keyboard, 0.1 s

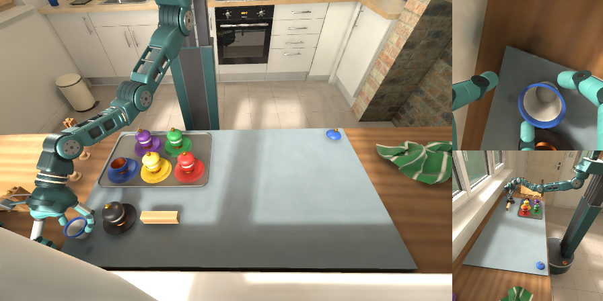R -460 553 202, -8 93 -35, 22 36 91, 79, tips 0 -48 152, 42 24 152, -41 24 152. Base. Camera 628, -3 75 66, 100 4 0

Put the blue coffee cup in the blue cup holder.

> x5
